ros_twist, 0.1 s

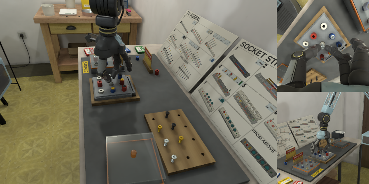R 460 368 93, 3 4 -100, 64 76 5, 9, tips 0 -17 176, 30 95 176, 0 15 178, -30 95 176. Camera 434 -233 483, 19 77 -61, 98 -18 7

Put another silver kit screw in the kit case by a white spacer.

twist: {linear: {x: -0.001, y: -0.005, z: -0.047}, angular: {x: 0.00, y: 0.00, z: 0.00}}
gripper: {position: 0.000}
thumb: {thumb_x: 0.000, thumb_y: -0.036, thumb_z: 0.013}
index: {index_x: 0.000, index_y: 0.000, index_z: 0.000}
middle: {middle_x: 0.000, middle_y: 0.044, middle_z: 0.019}
ring: {ring_x: 0.000, ring_y: 0.000, ring_z: 0.000}
